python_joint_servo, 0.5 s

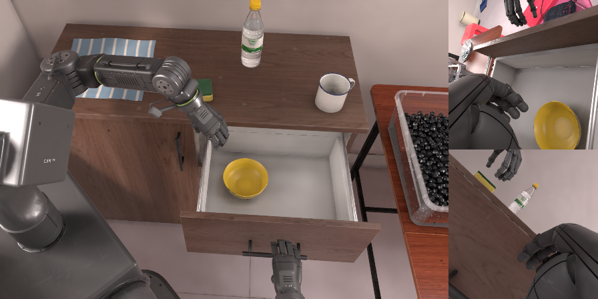R joints 2 77 -42 123 -142 -11 -165, 407 -186 736, 42 48 -77, 50 59 64, 48, tips 13 9 105, 18 70 106, 3 70 106, -11 70 102, -23 72 92. L joints 70 53 -65 119 82 -72 -23, 463 133 850, 21 17 -96, -16 98 13, 52, tips 13 -7 105, 18 -71 105, 3 -72 105, -10 -73 102, -23 -73 92. Torso joints 571. Camera 99 -341 1610, 39 44 -81, 75 -66 1
right.servo_j([0.031, 1.343, -0.731, 2.148, -2.478, -0.188, -2.880])
right.gripper.move(0.048)
right.move_thumb(0.013, 0.009, 0.105)
right.move_index(0.018, 0.070, 0.106)
right.move_middle(0.003, 0.070, 0.106)
right.move_ring(-0.011, 0.070, 0.102)
right.move_little(-0.023, 0.072, 0.092)
left.servo_j([1.218, 0.927, -1.130, 2.085, 1.435, -1.253, -0.403])
left.gripper.move(0.052)
left.move_thumb(0.013, -0.007, 0.105)
left.move_index(0.018, -0.071, 0.105)
left.move_middle(0.003, -0.072, 0.105)
left.move_ring(-0.010, -0.073, 0.102)
left.move_little(-0.023, -0.073, 0.092)
torso.move(0.571)

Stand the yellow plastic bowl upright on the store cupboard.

right.servo_j([0.031, 1.343, -0.732, 2.148, -2.479, -0.190, -2.880])
right.move_thumb(0.013, 0.008, 0.105)
right.move_index(0.018, 0.070, 0.105)
right.move_middle(0.004, 0.070, 0.106)
right.move_ring(-0.011, 0.069, 0.102)
left.servo_j([1.178, 0.568, -1.290, 1.667, 1.386, -1.173, -0.830])
left.move_index(0.018, -0.072, 0.106)
left.move_ring(-0.010, -0.072, 0.102)
left.move_little(-0.023, -0.074, 0.092)
